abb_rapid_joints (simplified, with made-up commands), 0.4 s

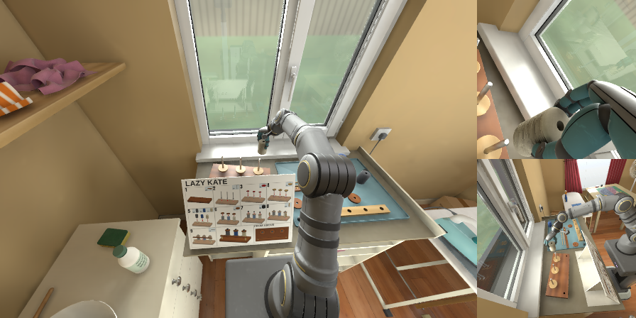R joints 14 31 12 74 14 42 -34, 624 -5 230, 0 0 -100, 94 34 0, 39, tips 13 13 105, 18 64 105, 3 64 105. Torso joints 588. Base. Camera 22 154 717, 72 -5 -69, -6 -100 0
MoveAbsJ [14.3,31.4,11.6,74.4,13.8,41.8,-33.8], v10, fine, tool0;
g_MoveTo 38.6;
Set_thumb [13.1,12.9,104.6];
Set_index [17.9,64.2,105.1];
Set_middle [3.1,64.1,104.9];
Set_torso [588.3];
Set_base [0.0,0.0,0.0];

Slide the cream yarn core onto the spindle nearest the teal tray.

MoveAbsJ [14.0,29.4,12.2,82.4,14.2,35.7,-34.5], v80, fine, tool0;
g_MoveTo 24.2;
Set_thumb [13.9,26.9,102.5];
Set_index [16.9,55.0,104.3];
Set_middle [3.4,58.9,103.9];
Set_base [0.0,0.1,0.0];
